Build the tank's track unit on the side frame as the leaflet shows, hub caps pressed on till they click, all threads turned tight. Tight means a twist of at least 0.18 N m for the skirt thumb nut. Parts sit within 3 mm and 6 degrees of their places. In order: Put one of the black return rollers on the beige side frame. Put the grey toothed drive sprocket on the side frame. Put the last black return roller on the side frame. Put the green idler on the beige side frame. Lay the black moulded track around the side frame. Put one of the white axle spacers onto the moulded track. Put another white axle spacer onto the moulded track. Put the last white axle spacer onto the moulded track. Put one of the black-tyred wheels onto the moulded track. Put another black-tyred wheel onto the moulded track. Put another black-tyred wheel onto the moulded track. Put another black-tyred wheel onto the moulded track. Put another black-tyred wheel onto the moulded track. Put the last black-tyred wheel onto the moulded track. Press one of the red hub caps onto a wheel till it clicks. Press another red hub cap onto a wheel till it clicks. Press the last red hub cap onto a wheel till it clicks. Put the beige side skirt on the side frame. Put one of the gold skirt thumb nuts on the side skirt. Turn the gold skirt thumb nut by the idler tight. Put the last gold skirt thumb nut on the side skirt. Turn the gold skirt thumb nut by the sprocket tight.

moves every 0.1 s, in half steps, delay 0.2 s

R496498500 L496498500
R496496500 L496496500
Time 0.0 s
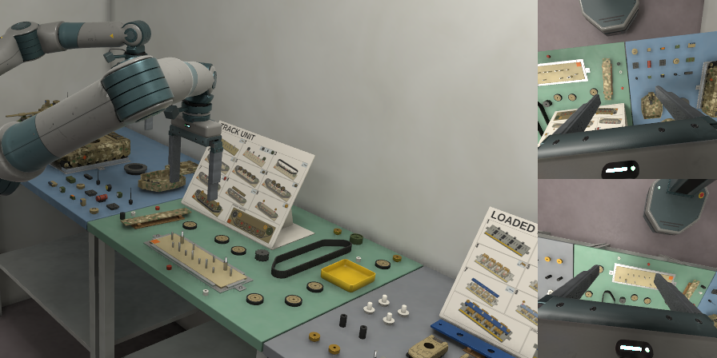C520 R465648617500600500428500570128e446570534 L409645735500600500428500570128e325591746

R496488500e502490506 L496490500e504494498
R498478500e502480506 L498480500e504484498
R498468500e502468506 L498468498e504472500
R496458498e502458506 L496458498e504462500
R496448498e502450506 L496448498e504454500
R496438500e502444506 L496440500e504448498
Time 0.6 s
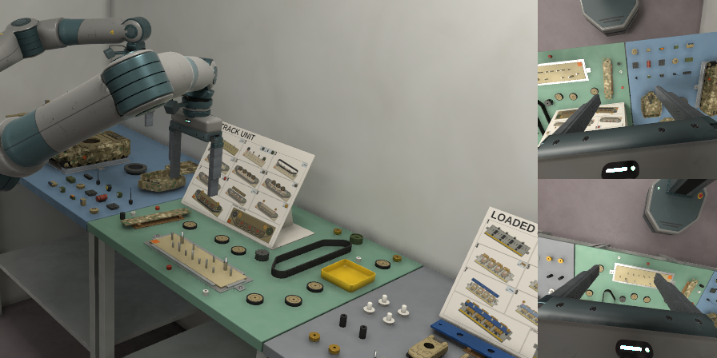C520 R465644617500600500428500570128e446565534 L409640735500600500428500570128e325587746

R496428500e500440506 L496430500e506442496
R498432500e500440506 L498434500e506444496
R498438500e502442506 L496440500e506446498
R496442498e502444506 L496442500e504446498
R496444500e502446506 L496444500e504448500
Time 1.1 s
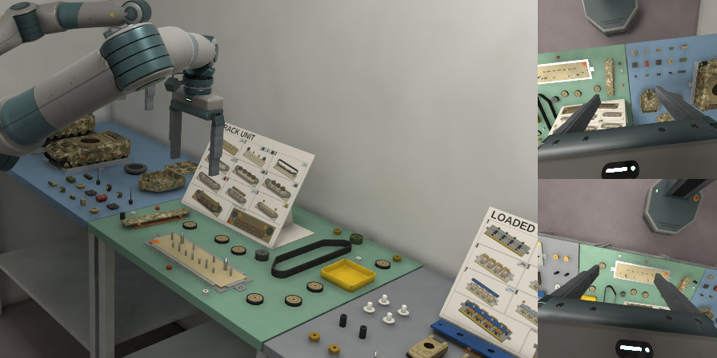C520 R465631617500600500428500570128e445553534 L409628735500600500428500570128e325575746

R496444500e502446506 L496444500e504448498
R496446500e502446506 L496446500e504450500
R496444500e502444506 L496444500e504448498
R496446498e502446506 L496446500e504450500
R498442500e502446506 L496444500e506448498
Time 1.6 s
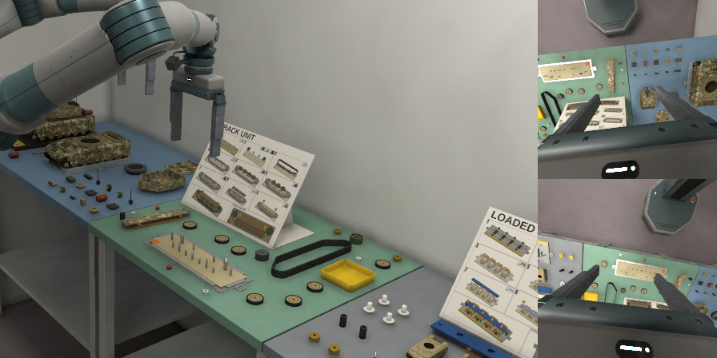C520 R465620617500600500428500570128e445542534 L409616735500600500428500569128e325563746

R498444500e502446506 L496444500e506450498
R496446500e502446506 L498446500e506450498
R496444500e502446506 L498444498e506450498
R496446498e502446506 L496446498e506450500
R496444500e502446506 L496444500e504450500
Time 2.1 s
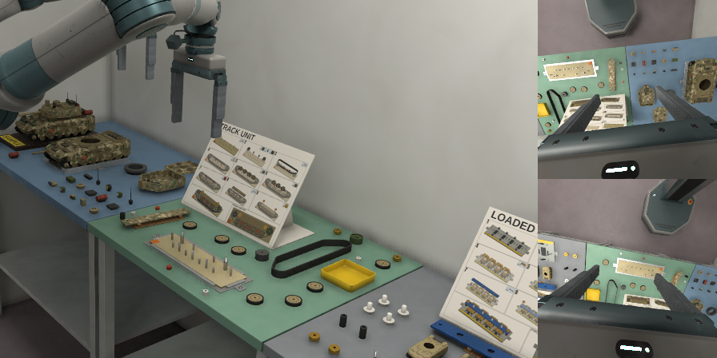C520 R465608617500600500428500570128e445531534 L409605735500600500428500569128e325552745

R496444498e502446506 L496444500e504450500
R496442500e502446506 L496444500e504448498
R496446500e502446508 L496448500e504450500
R496446500e502446508 L496446500e504450500
R496446500e502446508 L496446500e506450500
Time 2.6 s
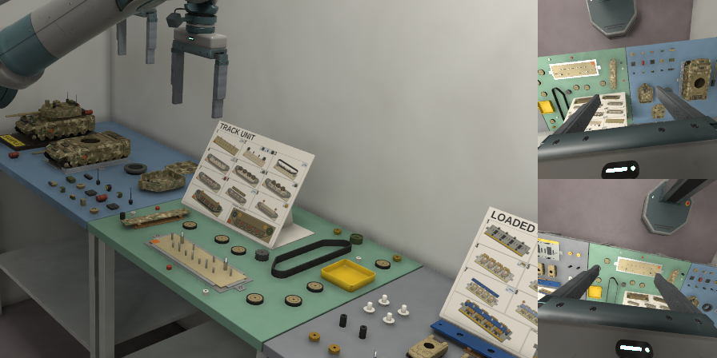C520 R465597617500600500428500570128e445520534 L409594735500600500428500569128e325541745

R496444500e502446506 L496444500e506450498
R496444500e502446506 L496446498e506450498
R496444498e502446506 L496446498e506450498
R496446498e504446506 L496446498e504450500
R496452500e506448508 L496452500e504452502
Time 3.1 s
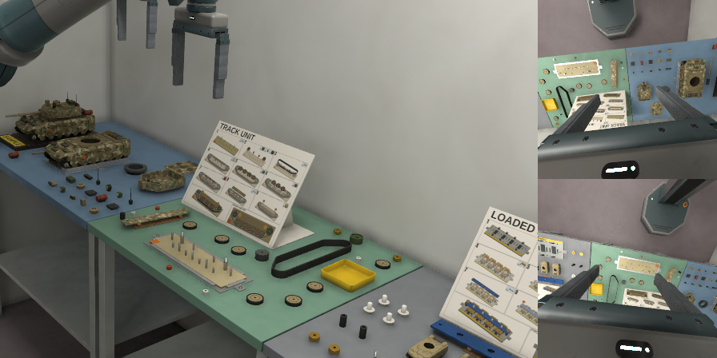C520 R465586617500600500428500570128e445509534 L409583735500600500428500569128e325530745

R496460500e506452508 L496460500e504458502
R496470500e504464508 L496472500e504470500
L496482500
R498490500
hold
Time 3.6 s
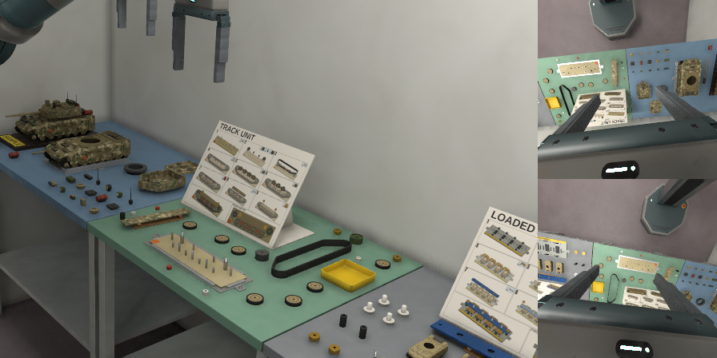C520 R465579617500600500428500570128e446500534 L409576735500600500428500569128e325521746

hold
hold
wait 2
R496496496500502500500
R498496492500504500500
R499496488500508500500
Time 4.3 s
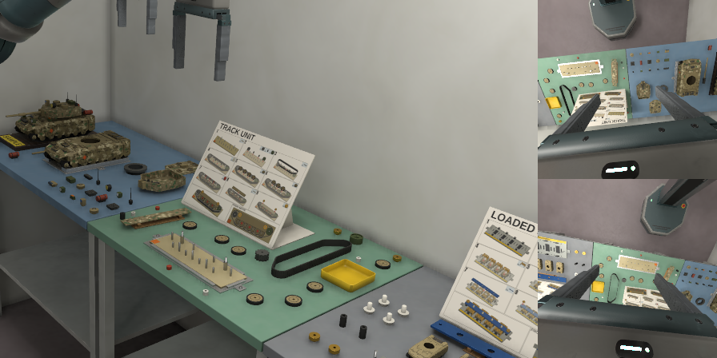C520 R466578617500600500428500570128e446500534 L409575735500600500428500569128e325521746

R503498482502510498500
R505498476502514498500
R507498472502516500500e495508478
R506498468502518500500e493506476
R508500464502522500500e491508472
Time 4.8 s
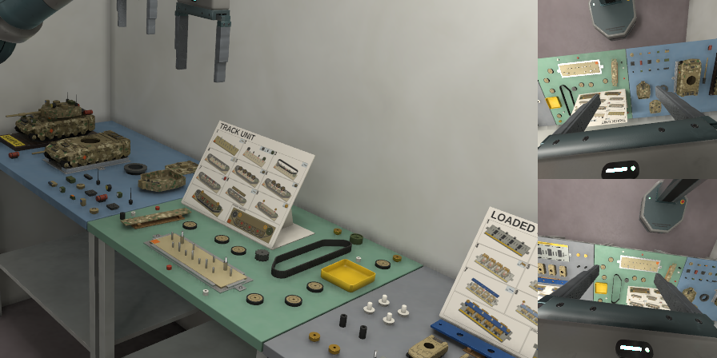C520 R467578613500600501434499575128e445502530 L409575735500600500428500569128e325521746

R508502460502524500500e490516466
R508504456504528502500e490522462
R506508454504530504500e490526458
R506510452504530504500e490528456
R504514452504532504500e490532456
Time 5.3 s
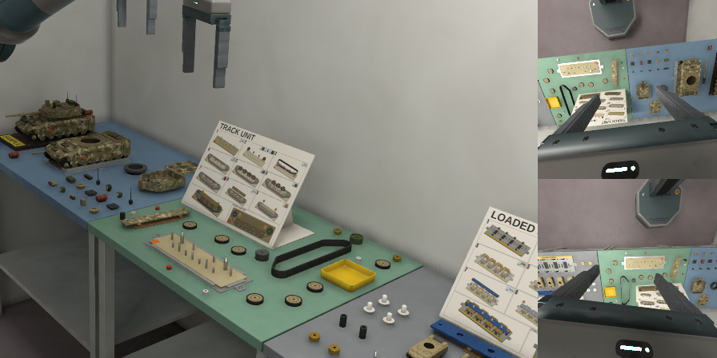C520 R469579604499600504449496586128e442506521 L409575735500600500428500569128e325521746

R502518452504534504500e490538456
R500522454504536506500e490542456
R498526458506536508500e492548458
R494530462506536510500e494552460 L496498500
R492534466506536510500e496558462
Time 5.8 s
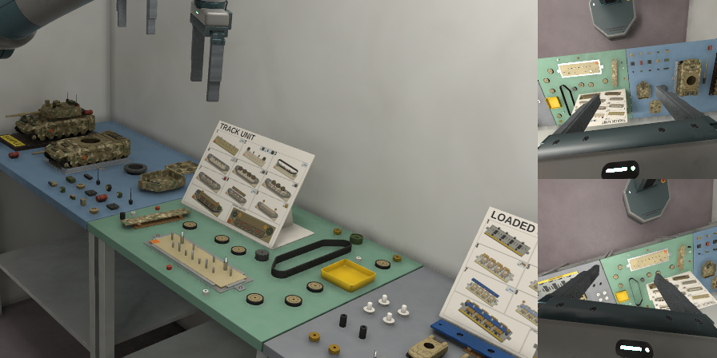C520 R471584595497600509472491595128e440515510 L409575735500600500428500569128e325521746

R489538473505534512500e500562468
R485540479505534512500e503566472
R483544487505534514500e505570476
R480546495505532514500e509574484
R478548503505530516500e514576491
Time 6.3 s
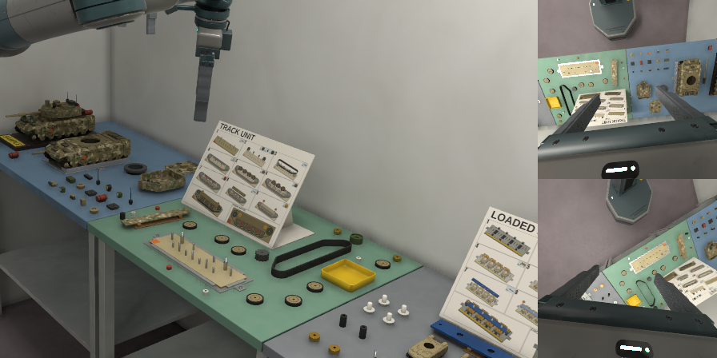C520 R469592589491598515498485599128e439529502 L409575735500600500428500569128e325521746

R475548511505528516500e518580499
R473546521503528516500e522588503
R471546529503526516500e527590511
R470544540501522516500e533590522
R468540546501520514500e538584530
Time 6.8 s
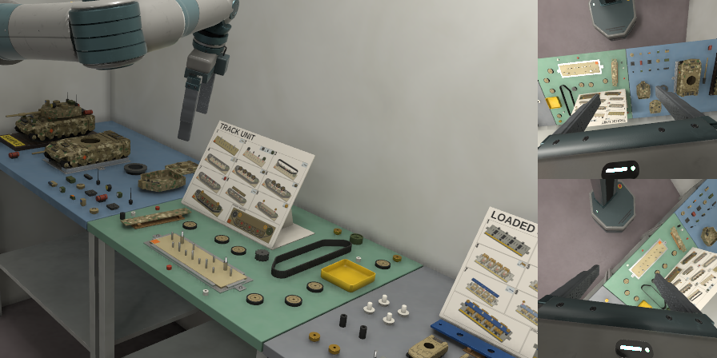C520 R465603592484596521521483596128e441544501 L409575735500600500428500569128e325521746

R467536552499518514500e538582538
R465532558499516512500e540576544
R465526562497514512500e543566552
R465522564494514508500e543556558
R465516566494512506500e543546564
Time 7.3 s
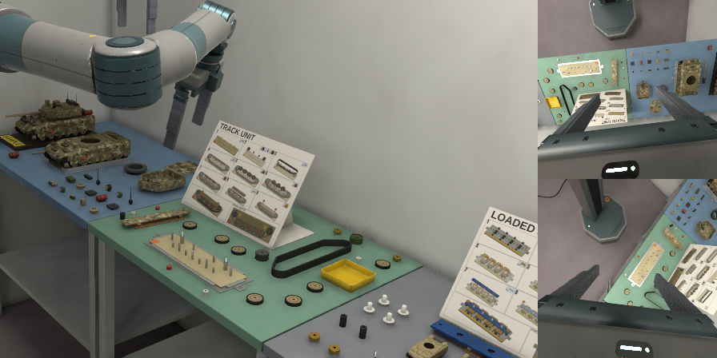C520 R459611603477595522535487593128e448559508 L409575735500600500428500569128e325521746

R465512566492510504500e543534566
R465508566492508504500e544526574
R467502564492508502500e542520576
R469500562492508500500e540510578
R471496558490508497500e538502576
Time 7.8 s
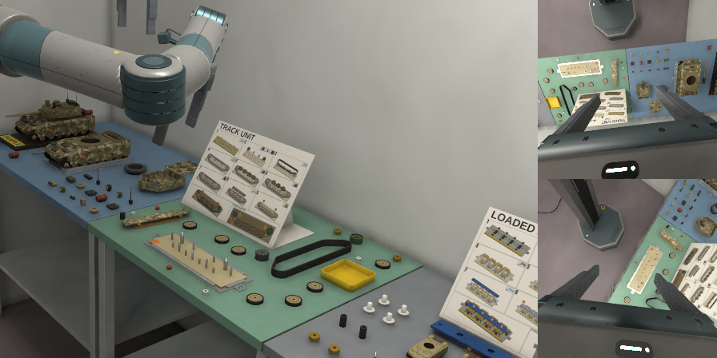C520 R452614617474595519542494590128e457566521 L409575735500600500428500569128e325521746

R471494556490506495500e536496574
R473490551490506493500e534486576
R474490547490506493500e530486573
R478488543490506491500e528478571
R480486539490506491500e523476569
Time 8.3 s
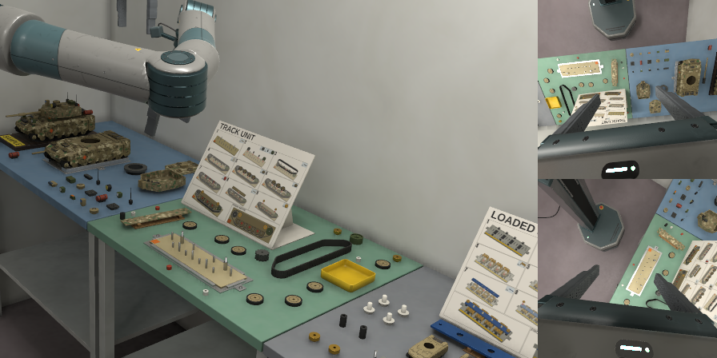C520 R447613628479597512547499588128e464565536 L409575735500600500428500569128e325521746

R484486535491506488500e521470563 Le506508498
R486484531491506488500e519466557
R487484527491506488500e515468557
R489482525491506488500e515468553
R493484522493506486500e510468548 Le506500500
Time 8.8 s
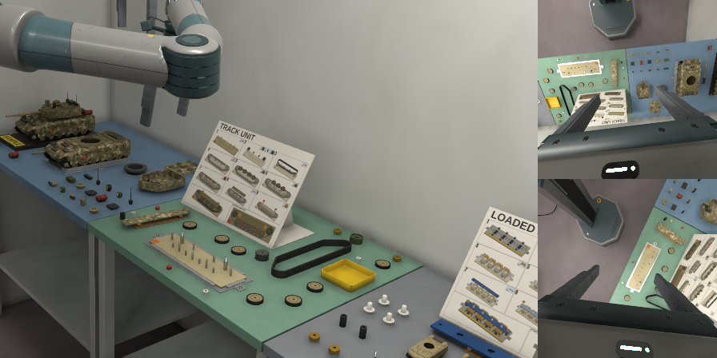C520 R444611635486599506551502586128e468559549 L409575735500600500428500570128e325522746

R493486518493506488500e508468542
R495486514495504488500e506472536
R495486512496504490500e504474536
R497488510496504490500e504476532
R496490508496504492500e503478526
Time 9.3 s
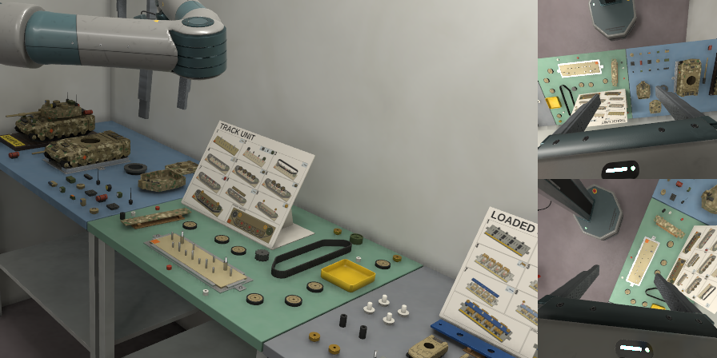C520 R443608639495600502554501584128e469552557 L409575735500600500428500569128e325521746

R496490506498502494500
R496492504498502494500
hold
hold
hold
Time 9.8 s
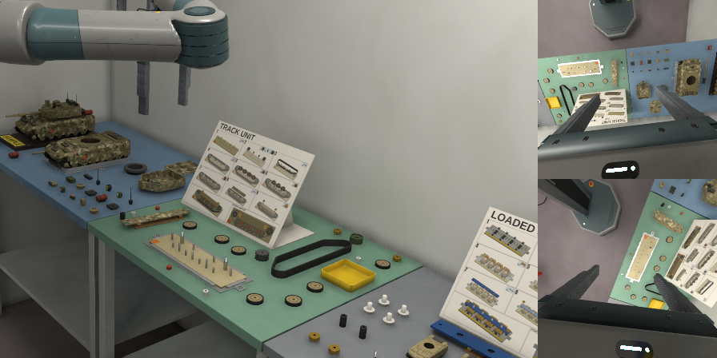C520 R443606641500600500556500583128e470549560 L409575735500600500428500569128e325521746

hold
hold
R494496500
hold
R492496500
R494496500
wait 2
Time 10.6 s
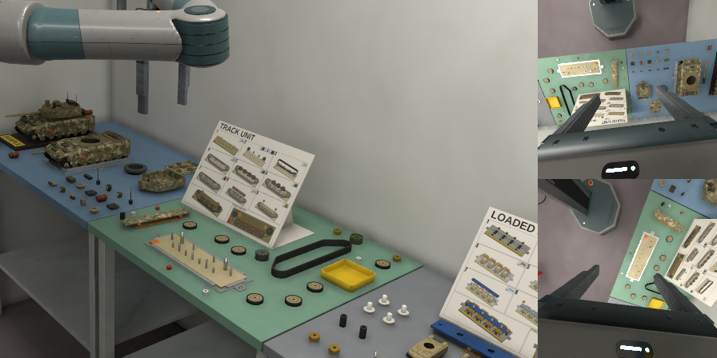C520 R443606641500600500556500583128e470549561 L409575735500600500428500569128e325521746

hold
B503501495
B510502485
B518504471
B526506458
B534508446
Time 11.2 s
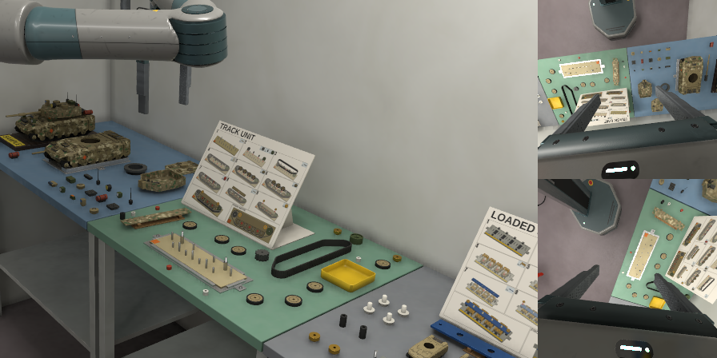C520 R446605638500600500560500580128e470549557 L416574734500600500431500573128e334521749

B540508437
B544509431
B546509428
B546509427
B544508428
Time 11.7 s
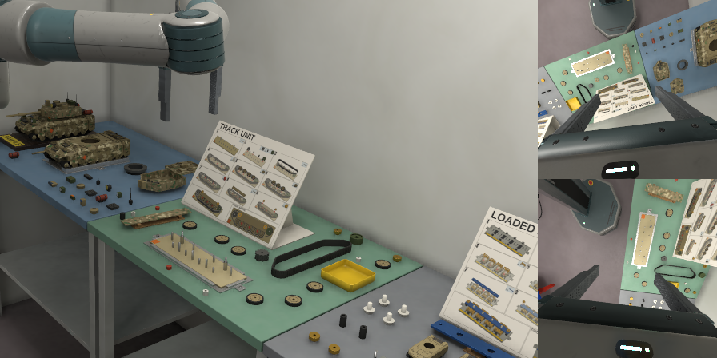C520 R464606623500600500577500564128e467549538 L458575723500600500451500587128e381521756

B541508433
B536507441
B530506452
B523505463
B514504476
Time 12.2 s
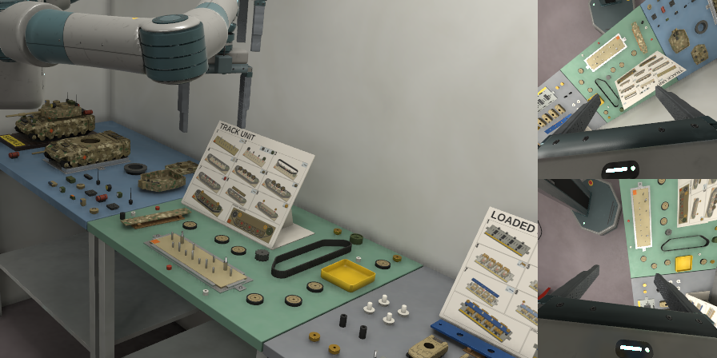C520 R478606602500600500590500544128e460549519 L495575701499600500472500596128e428521752

B506502490
hold
hold
hold
hold
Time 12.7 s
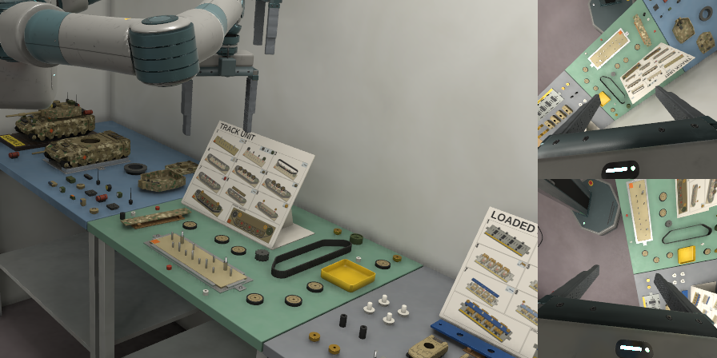C520 R478606598500600500592500540128e458548516 L500575697500600500477500597128e436521751

hold
hold
hold
hold
R503520520500500500460 L472522507500500500460
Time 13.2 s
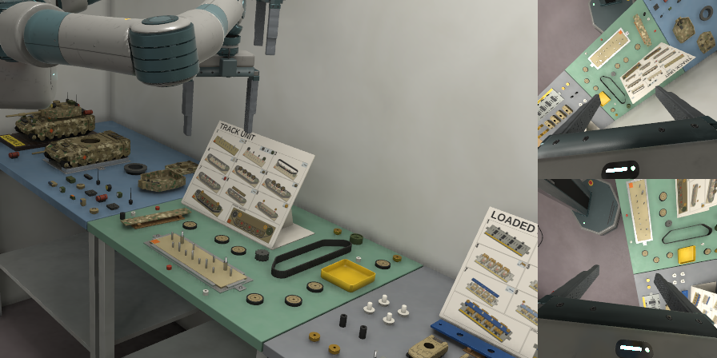C520 R479606598500600500592500540128e459549517 L501575696500600500477500597128e436521750

R516546541500500500460 L452550510500500500460
R527576563500500500460 L433580517500500500460
R534590578500500500469 L421594522500500500460
R534598584 L411602524498500500460
R534600584 L405606523498500500476
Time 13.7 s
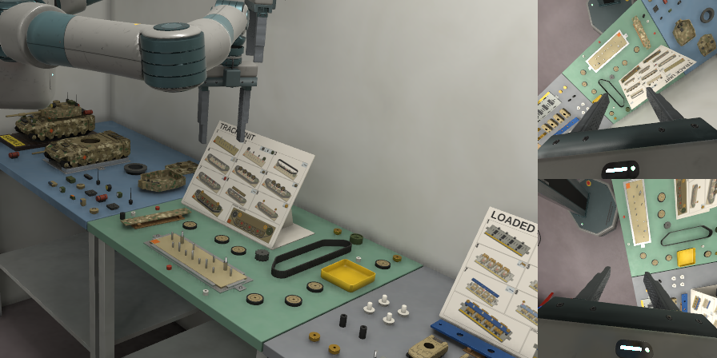C520 R483616606499600500592501540056e465554524 L492586698500600501477499597056e432526759

R534602584e546552584 L403606521e465552564
R534602584 L403606521
R536602584 L405606519
R536602584 L405606521
R538602584 L407606521
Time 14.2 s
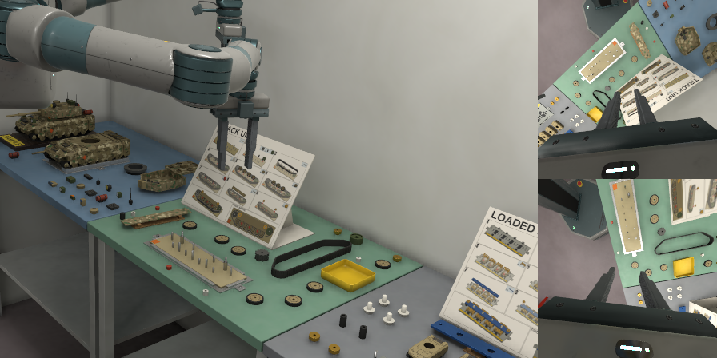C520 R491638624499600499592501540056e474565541 L473609703501600500477500597032e425537773

R538602584 L405606521e468556540
R538604584 L405606521
R536602582 L405606519
R538602582 L405606519
R538602582 L407606519
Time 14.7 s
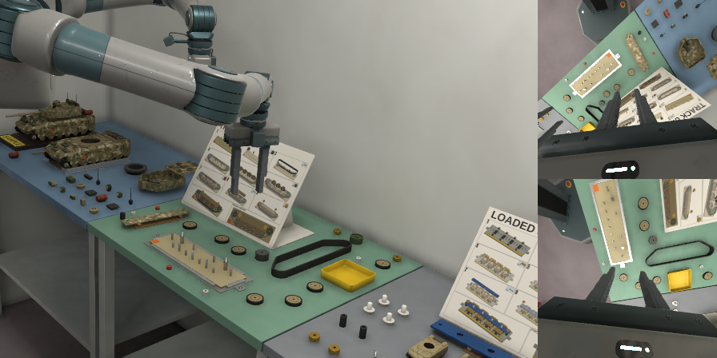C520 R499660642499600499592502540056e478578561 L454632707500600500476500597032e417550782

R538604584 L405606519
R536602584 L407606519
R536600580 L407606519e457570526
R536598574 L407606519
R527590559 L405606519
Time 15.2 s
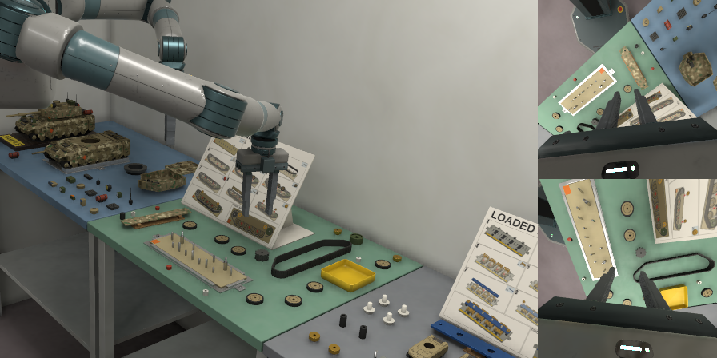C520 R507682659499600499592502540056e478590583 L435654711500600500477500597032e408565789

R520582543 L405606517
R511572523 L407604519
R507564512 L407604517
R504550502 L413602516e446566511
R500536500 L421600514e452560506
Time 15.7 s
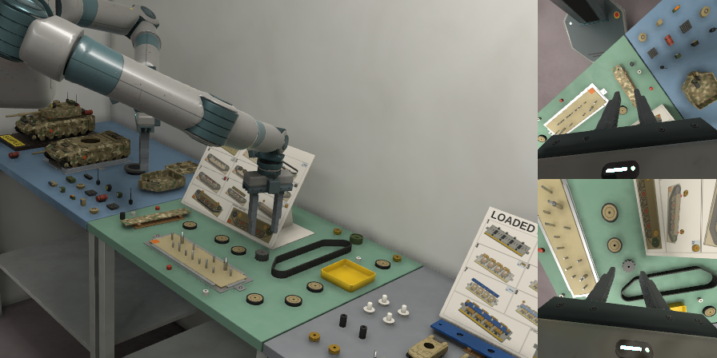C520 R511699669499600499592501540056e473600599 L416677715500600500476500597032e397581793

R500522498 L438590511e464552500
R500512498 L456582508
L474572503
L486566501
L494550498
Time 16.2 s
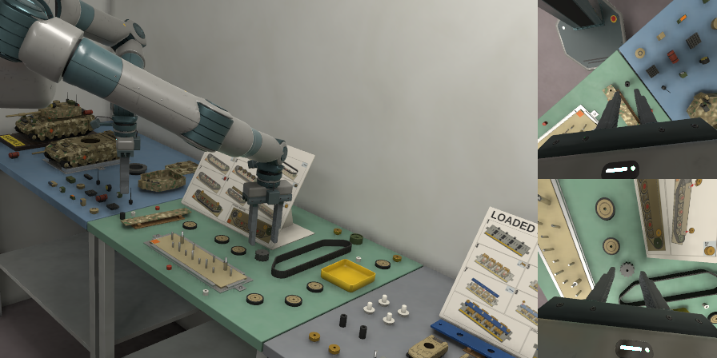C520 R511704669500600500592500540056e471603601 L404696718500600500476500597032e389592793

L498536498
L498522498
L498514498
hold
hold
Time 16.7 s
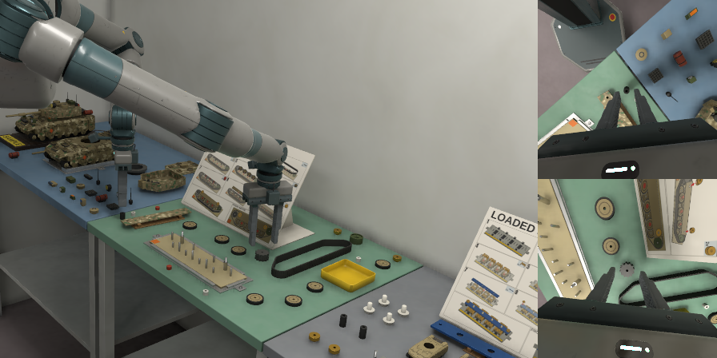C520 R511705669500600500592500540056e471603601 L403704718500600500477500597032e389597791

hold
hold
L500498498
hold
R498498494 L500496496
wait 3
L500512496
